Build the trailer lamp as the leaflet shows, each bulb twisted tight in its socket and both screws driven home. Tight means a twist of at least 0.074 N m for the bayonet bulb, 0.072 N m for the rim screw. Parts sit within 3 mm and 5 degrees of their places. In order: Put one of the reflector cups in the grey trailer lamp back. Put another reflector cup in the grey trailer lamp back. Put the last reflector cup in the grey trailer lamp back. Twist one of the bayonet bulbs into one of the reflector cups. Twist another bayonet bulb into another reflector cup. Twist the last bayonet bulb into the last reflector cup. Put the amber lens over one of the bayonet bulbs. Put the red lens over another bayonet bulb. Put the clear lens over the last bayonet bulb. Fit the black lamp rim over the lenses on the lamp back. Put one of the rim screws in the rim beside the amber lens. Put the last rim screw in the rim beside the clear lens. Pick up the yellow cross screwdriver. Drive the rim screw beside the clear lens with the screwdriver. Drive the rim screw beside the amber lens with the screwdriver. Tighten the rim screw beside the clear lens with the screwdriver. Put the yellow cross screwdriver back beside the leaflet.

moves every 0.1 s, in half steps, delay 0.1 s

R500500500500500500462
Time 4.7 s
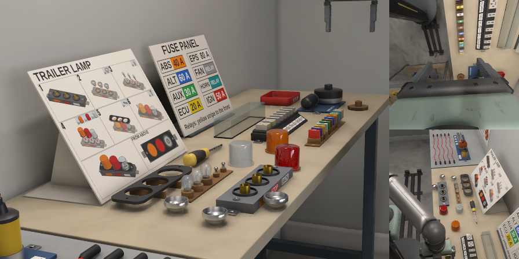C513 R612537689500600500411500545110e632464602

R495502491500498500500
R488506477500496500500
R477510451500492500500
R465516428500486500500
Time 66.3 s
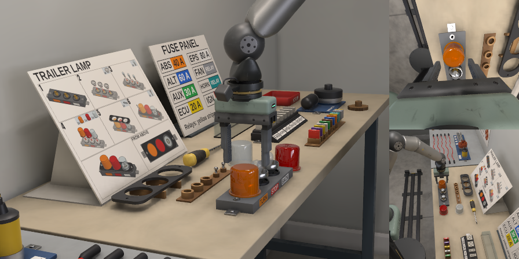C513 R528585549500600500411500545068e597468556

R543494585500500500514
R545500591
R547500591
R547500591
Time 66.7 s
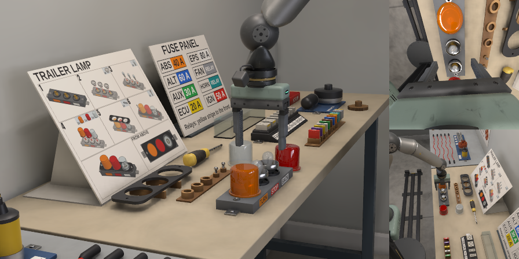C513 R538584569500600500411500545082e604464564

R547500591
R545500591
R545502589
R540504579
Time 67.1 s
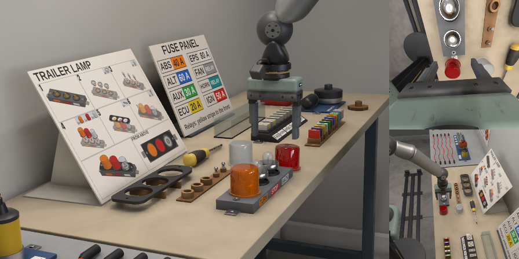C513 R547584587500600500411500545082e608462569

R533506564
R520510540
R510512521
R505508509
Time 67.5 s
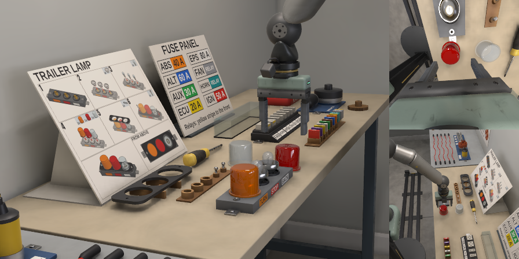C513 R553586599500600500410500545082e610462575

hold
hold
hold
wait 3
R501512490
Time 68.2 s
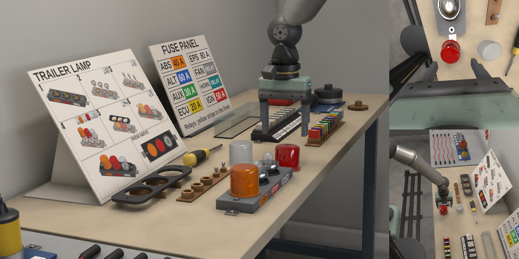C513 R553587600500600500411500545082e610462575

R502524480500500500487
R502538480
R502546484
R501540490
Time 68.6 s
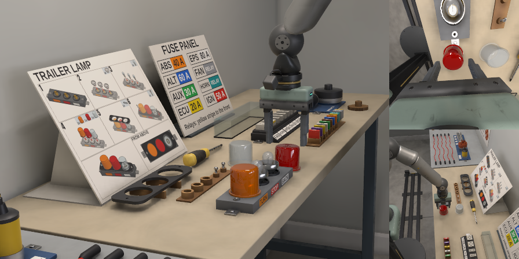C513 R554593596500600500411500545069e607463575

R500526496
R500512500
hold
hold
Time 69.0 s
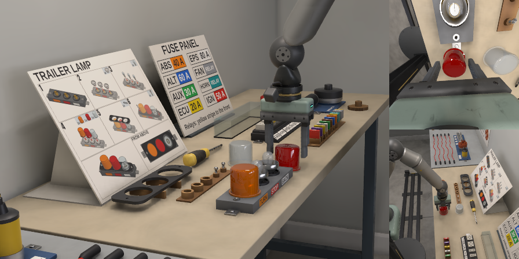C513 R554598595500600500411500545069e603466576

R500498500500500500480
hold
hold
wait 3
R498484500
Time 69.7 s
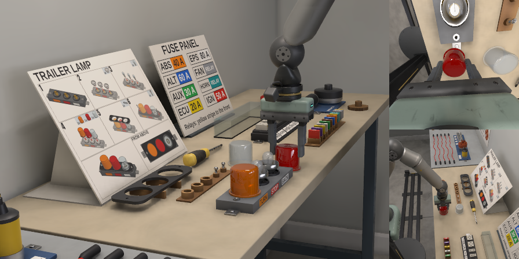C513 R554598595500600500411500545055e603466576

R496464498
R492440485
R483424470
R472428447
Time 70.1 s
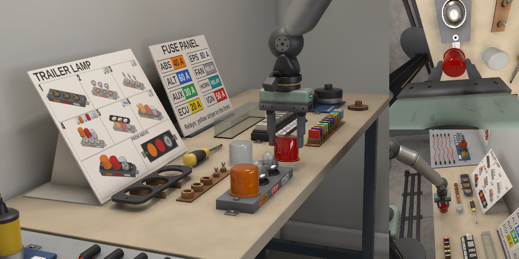C513 R553590594500600500411500545055e608463573

R459446429
R451468416
R447486410
R447496410
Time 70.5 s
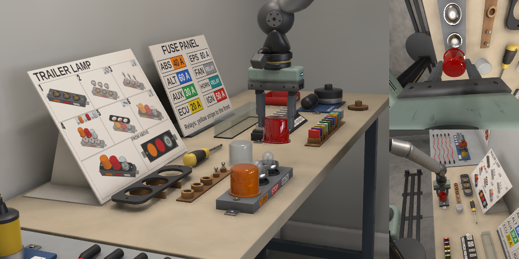C513 R543577577500600500411500545055e610460564

R451502414
R461520431
R473536455
R488536479
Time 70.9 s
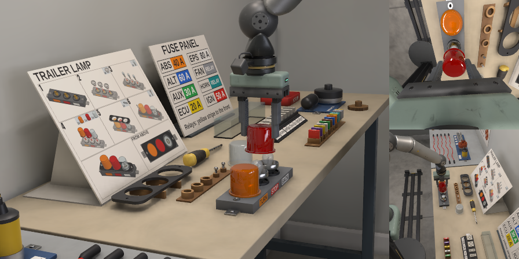C513 R534579561500600500411500545055e604463560

R497526494
R500514500
hold
hold
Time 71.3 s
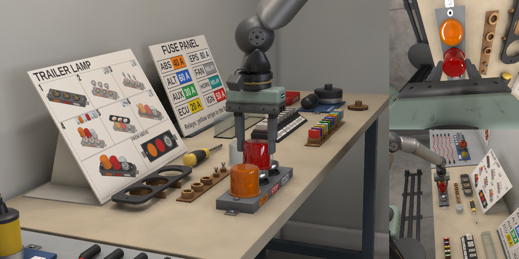C513 R532585558500600500411500545055e600466559

hold
hold
R500510500
R500522500
R500528500
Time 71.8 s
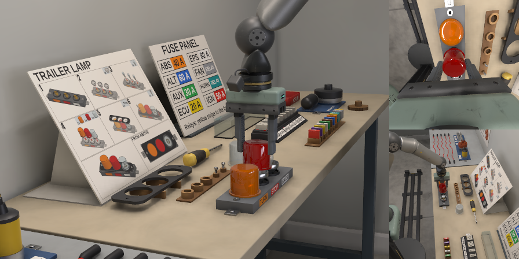C513 R532587558500600500411500545055e598467559

R502528500
R500524500
R500518500
hold
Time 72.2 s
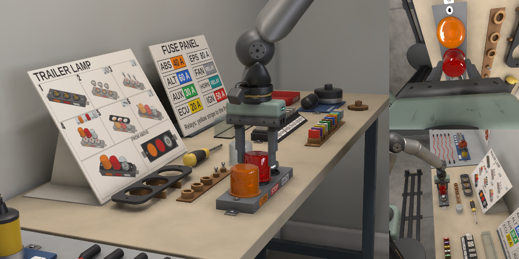C513 R532592558500600500411500545055e595469559

hold
R500500500
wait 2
R500500500500500500513
hold
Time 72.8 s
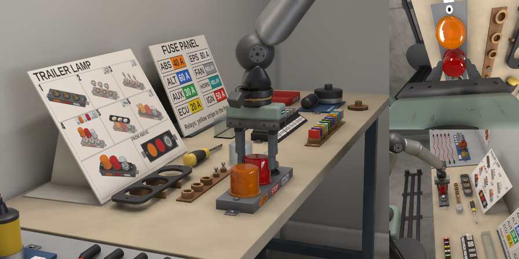C513 R532593558500600500411500545055e595469559

hold
hold
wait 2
R500484500
R499468506
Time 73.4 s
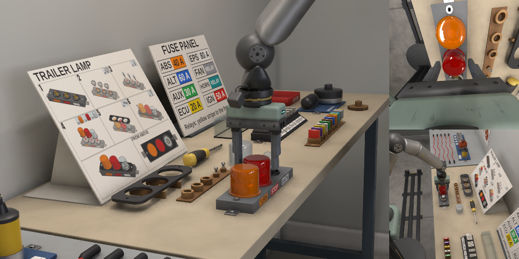C513 R532593558500600500411500545068e596468559

R499462530
R496462558
R493476584
R492492598500500500514e499506548
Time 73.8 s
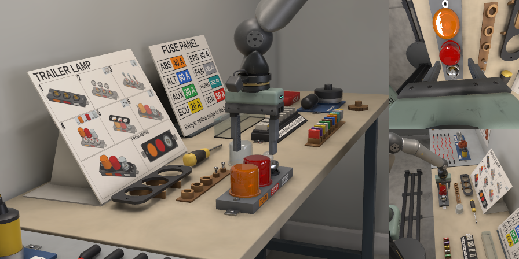C513 R532584567500600500411500545068e599466564

R493502602
R493502602
R491500602
R491500600
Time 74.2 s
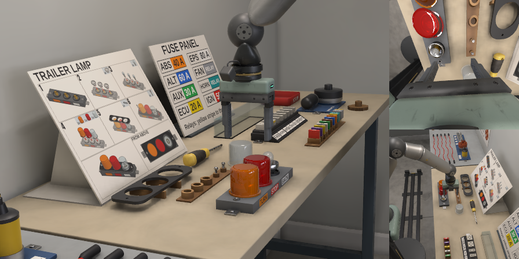C513 R530584590500600500410500545082e598469575

R495504586
R496506572
R497510548
R497514524
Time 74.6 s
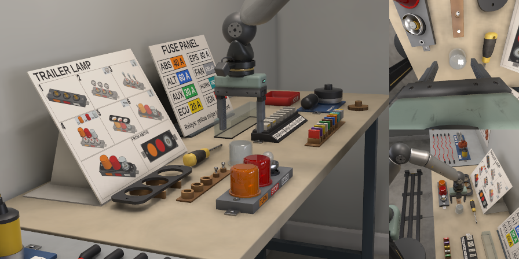C513 R529585608500600500411500545082e596473582

R499510508
hold
hold
hold
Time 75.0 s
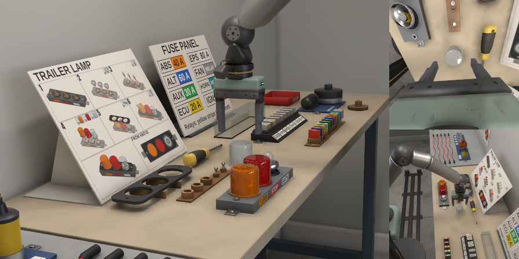C513 R528587610500600500411500545082e595473583

hold
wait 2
R500512500500500500487
R500526500
R500540500
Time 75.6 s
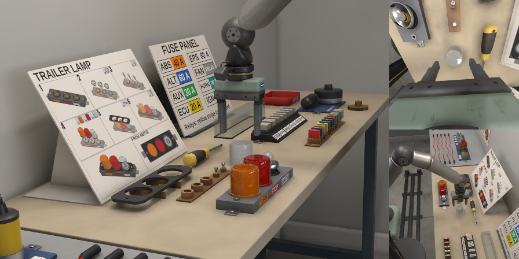C513 R528590610500600500411500545069e594474583

R500546500
R500538500
R500524500
R500510500
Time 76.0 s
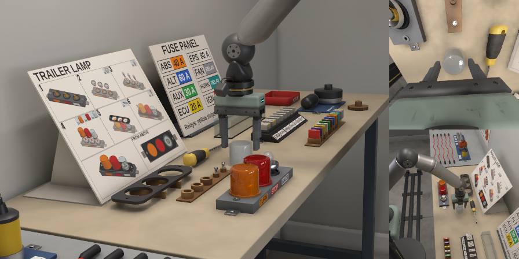C513 R528597610500600500411500545069e591477584

hold
hold
R500500500500500500481
hold
hold
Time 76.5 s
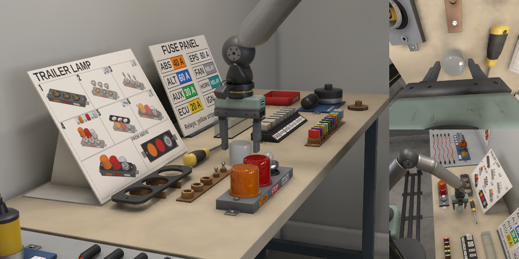C513 R528598610500600500411500545058e590478585

hold
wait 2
R500486496
R503472490
R509456473
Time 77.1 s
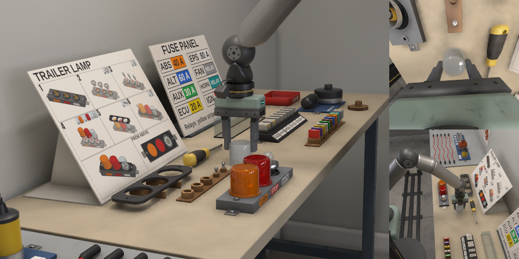C513 R529597610500600500411500545055e591477584

R513444453
R521444436
R524452424
R525458418
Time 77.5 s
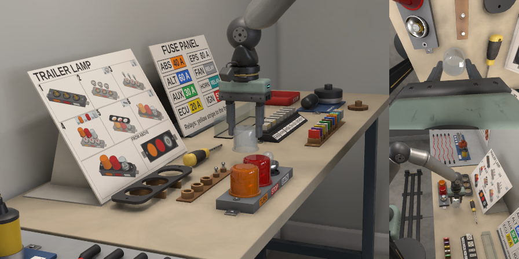C513 R532585598500600500411500545055e600467575

R527462418
R527472418
R525488420
R516518443
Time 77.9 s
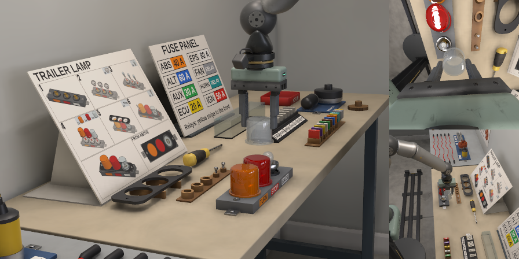C513 R538578582500600500411500545055e607462568

R509540473
R503538492
R500526498
R500512500
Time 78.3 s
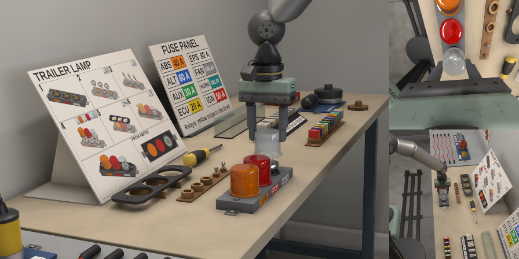C513 R540584574500600500411500545055e605463566

hold
hold
hold
hold
R500510500
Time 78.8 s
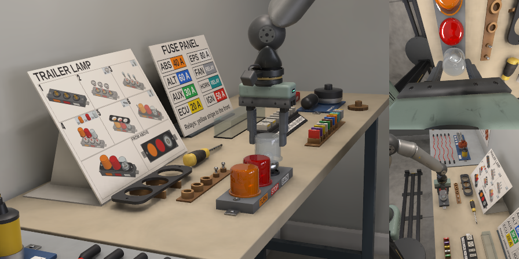C513 R540585574500600500411500545055e604463566

R498522500
R498528500
R500528500
R502522500
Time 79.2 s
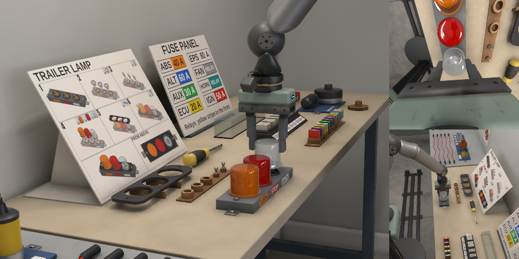C513 R540589574500600500411500545055e602465566

R500516500
R500508500
hold
hold
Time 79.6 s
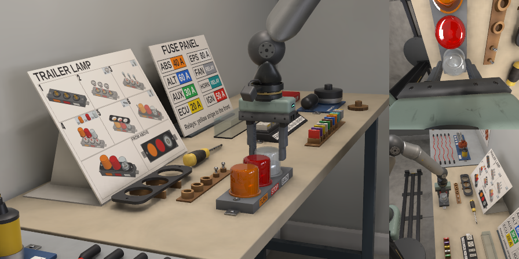C513 R540593574500600500411500545055e599467567

R500500500500500500513
hold
hold
hold
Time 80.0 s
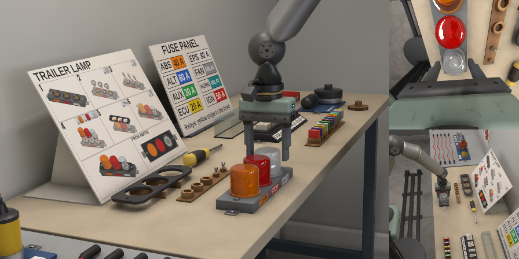C513 R540593574500600500411500545068e599467567

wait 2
R500486500
R496470500
R470464495
R441468492
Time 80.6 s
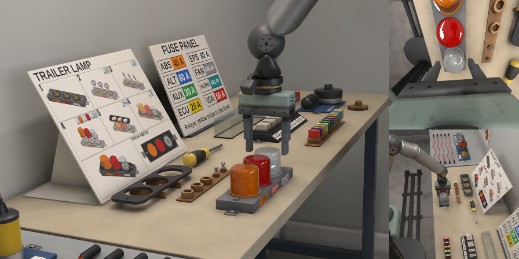C513 R539589574500600500411500545068e601465566

R417482489
R405494486500500500528
R401502485
R401502487
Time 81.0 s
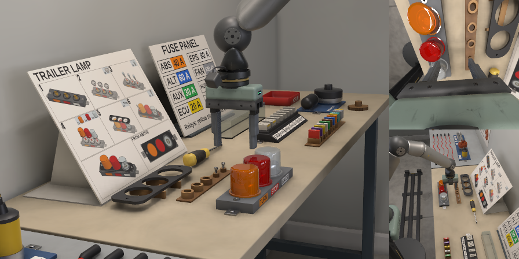C513 R517585570500600500410500545097e590473565

R399500487
R399502485
R401502485
R403504486
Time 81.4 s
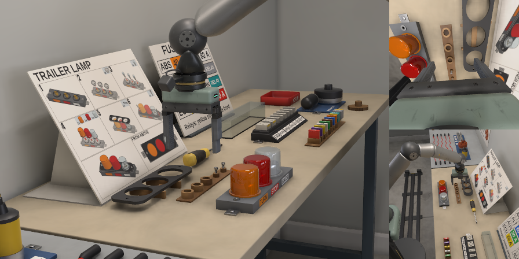C513 R495586567501600500410501545096e576488564

R417512489
R435520491
R460522496
R482520498
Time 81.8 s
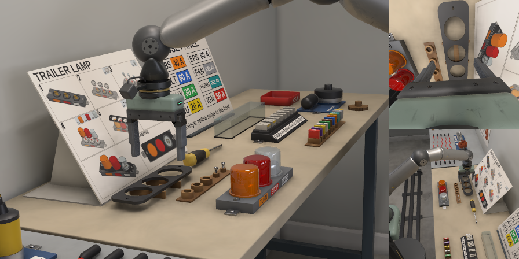C513 R481589565501600500411501545096e567501563

R494510499
hold
hold
hold
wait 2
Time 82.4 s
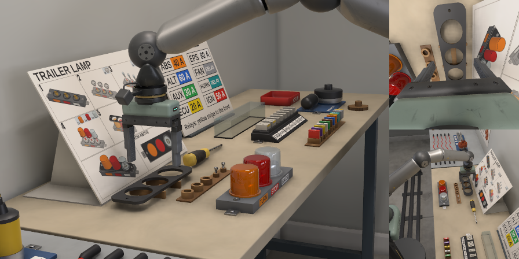C513 R480591565500600500411500545096e566504563

hold
R500514500500500500492
R502528500
R502542500
R502548502
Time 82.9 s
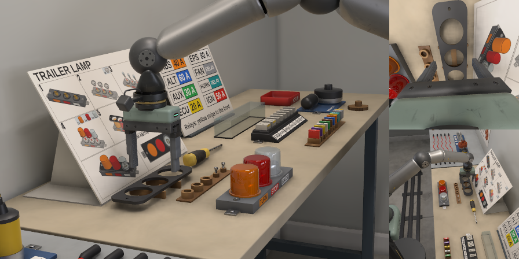C513 R480595565500600500411500545088e565505563

R500540502
R500524500
R500512498
hold
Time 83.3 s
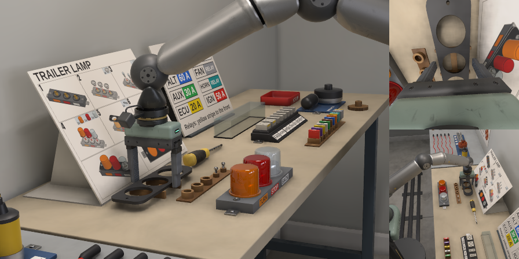C513 R480603565500600500411500545088e563509563

hold
R500498500500500500478
hold
hold
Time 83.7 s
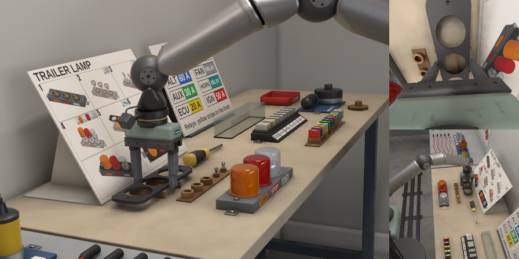C513 R480603565500600500411500545073e563509563

hold
hold
R500500500500500500504
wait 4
R502484500
R510466499
R535450496
R563442493
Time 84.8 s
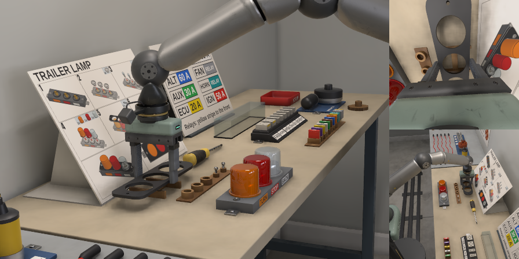C513 R482598565500600500411500545074e567502563

R586450489
R596464486
R602474485
R604476487
